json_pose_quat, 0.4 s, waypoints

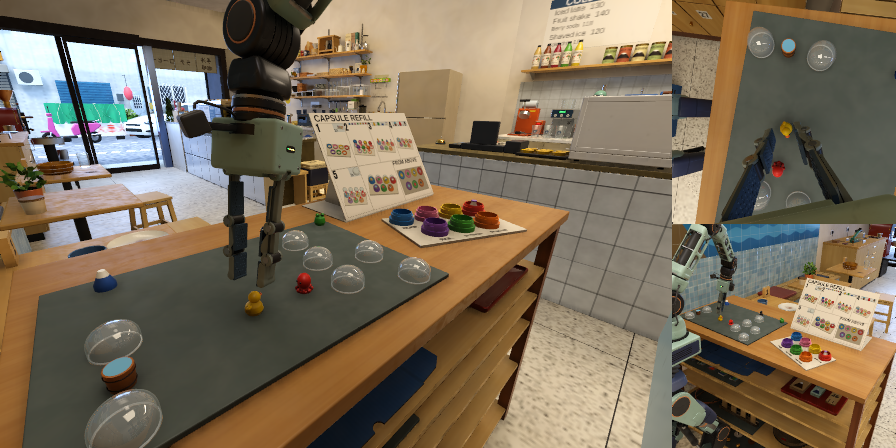R 473 145 80, -8 19 -98, 91 41 0, 33. Base. Camera 135 304 272, 69 -63 -35, -67 -74 1
{"arm": {"position": [0.473, 0.145, 0.080], "rotation": [0.086, -0.540, -0.835, -0.057], "gripper": 0.033}, "base": [0.000, 0.000, 0.000]}

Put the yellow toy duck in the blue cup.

{"arm": {"position": [0.476, 0.142, 0.050]}}
